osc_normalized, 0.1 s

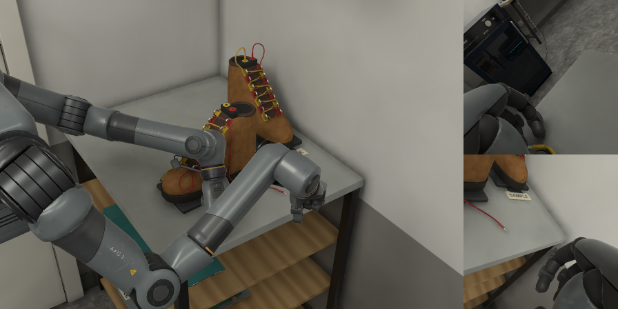R 621 -306 105, 0 0 -100, 91 42 0, 6, tips 17 30 107, 25 62 109, 6 44 75, -13 40 67. L 489 -135 -1, -1 0 -100, 38 93 -1, 5, tips 18 -31 107, 25 -62 109, 6 -44 74, -13 -41 67. Base. Camera -100 -944 951, 51 64 -58, 78 -62 0

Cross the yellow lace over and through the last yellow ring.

[0.000, 0.000, 0.000, 0.000, 0.000, 0.000, 0.87, 0.000, 0.000, 0.000, 0.000, 0.000, 0.000, 0.000, 0.000, 0.000, 0.000, 0.000, 0.000, 0.000, 0.000, 0.000, 0.000, 0.000, 0.000, 1.00, 0.000, 0.000, 0.000, 0.000, 0.000, 0.000, 0.000, 0.000, 0.000, 0.000, 0.000, 0.000, 0.000, 0.000, 0.000]
